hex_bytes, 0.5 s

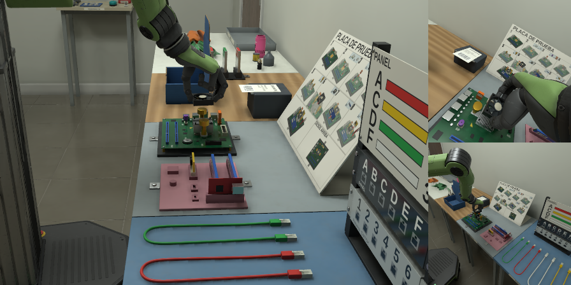R -21 355 1136, 1 99 13, 99 -3 11, 45, tips 15 17 124, 24 76 125, 7 76 125, -10 43 56. Base. Camera 1273, 1 39 92, 100 -2 0

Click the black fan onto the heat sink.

7BB7F09FA8067FA804B07800800800800800800800800800800800800800800800
